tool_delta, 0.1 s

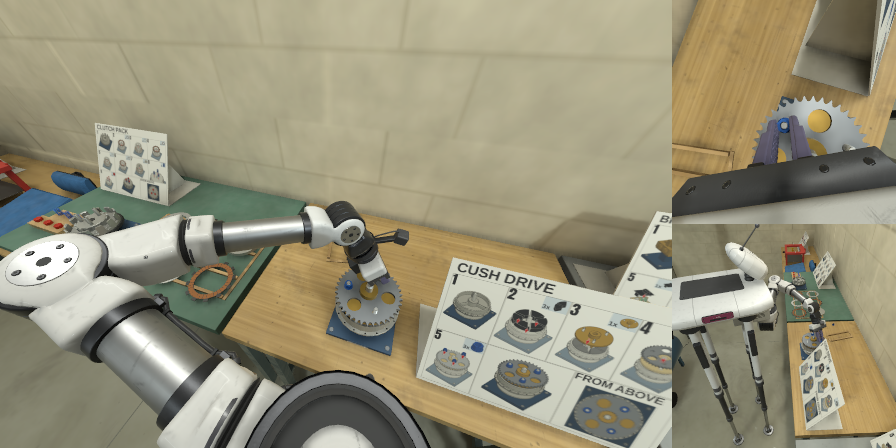R 116 475 324, 46 88 10, 21 0 -98, 16. Base. Camera 1467, 0 68 73, 100 0 0

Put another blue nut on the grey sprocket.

R500500500500500500514 B500500500
